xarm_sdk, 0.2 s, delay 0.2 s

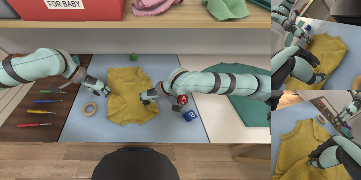R 413 -50 39, 0 0 -100, 13 99 0, 0, tips 13 31 106, 20 41 105, 5 41 107. L 437 155 83, 1 0 -100, 8 100 0, 24, tips 13 -21 105, 18 -57 105, 4 -58 105. Base. Head 0 40. Camera 229 0 449, 54 0 -84, 0 -100 0
right.set_servo_cartesian([413.4, -50.3, 39.2, 179.9, -0.2, 172.3])
right.set_gripper_position(0)
right.move_thumb(13.0, 30.8, 105.5)
right.move_index(20.0, 41.0, 105.2)
right.move_middle(5.3, 41.0, 106.7)
left.set_servo_cartesian([436.6, 154.9, 82.9, -179.9, 0.5, 175.2])
left.set_gripper_position(252)
left.move_thumb(12.8, -21.2, 104.5)
left.move_index(17.7, -57.4, 105.3)
left.move_middle(3.9, -58.0, 105.0)
base.move(0.0, 0.0, 0.0)
head.move(0.0, 40.1)

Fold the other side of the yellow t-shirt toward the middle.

right.set_servo_cartesian([413.2, -60.5, 57.3, 180.0, -0.3, 172.4])
right.move_thumb(14.9, 52.5, 96.9)
right.move_index(16.1, 29.1, 99.8)
right.move_middle(4.3, 31.8, 101.7)
left.set_servo_cartesian([436.7, 154.8, 82.9, -179.9, 0.5, 175.2])
left.set_gripper_position(251)
left.move_thumb(12.7, -21.3, 104.5)
left.move_index(17.2, -57.8, 104.9)
left.move_middle(3.8, -58.7, 104.9)
head.move(0.1, 40.0)
